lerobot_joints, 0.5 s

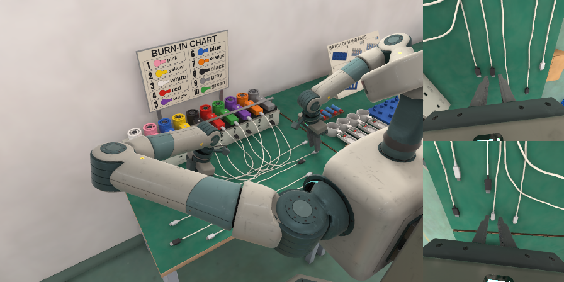R joints 107 42 -126 124 -94 80 -4, 482 -292 839, -3 -29 -96, 99 -11 0, 26. L joints 100 45 -113 122 -98 90 -15, 509 292 851, 2 30 -95, -100 4 0, 28. Torso joints 643. Base. Camera -161 535 1657, 70 -35 -62, -49 -87 -5
{"right_j1.pos": 107.5, "right_j2.pos": 41.7, "right_j3.pos": -125.7, "right_j4.pos": 124.4, "right_j5.pos": -93.9, "right_j6.pos": 80.3, "right_j7.pos": -4.2, "right_grip.pos": 20, "left_j1.pos": 99.5, "left_j2.pos": 44.8, "left_j3.pos": -112.5, "left_j4.pos": 122.1, "left_j5.pos": -97.8, "left_j6.pos": 89.8, "left_j7.pos": -15.1, "left_grip.pos": 22, "t1.pos": 643.3, "forward.pos": 0.0, "left.pos": 0.0, "turn_left.pos": 0.0}

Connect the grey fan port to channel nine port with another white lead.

{"right_j1.pos": 107.0, "right_j2.pos": 42.2, "right_j3.pos": -125.5, "right_j4.pos": 124.7, "right_j5.pos": -94.8, "right_j6.pos": 80.4, "right_j7.pos": -3.8, "right_grip.pos": 20, "left_j1.pos": 99.3, "left_j2.pos": 44.6, "left_j3.pos": -112.6, "left_j4.pos": 121.9, "left_j5.pos": -97.9, "left_j6.pos": 89.7, "left_j7.pos": -15.2, "left_grip.pos": 22, "t1.pos": 643.5, "forward.pos": -0.1, "left.pos": 0.0, "turn_left.pos": 0.0}
